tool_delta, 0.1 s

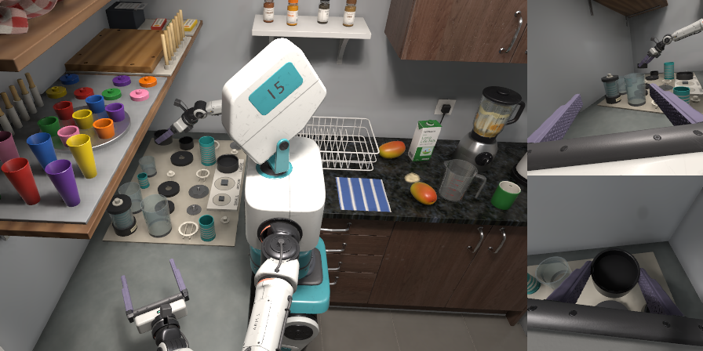R -449 978 1459, -74 65 18, 29 8 95, 85. L -320 918 660, -43 0 90, 90 0 43, 128. Base. Camera 1105, 1 64 77, 100 -1 0

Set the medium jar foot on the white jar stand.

R487464469516501491494 B500500500
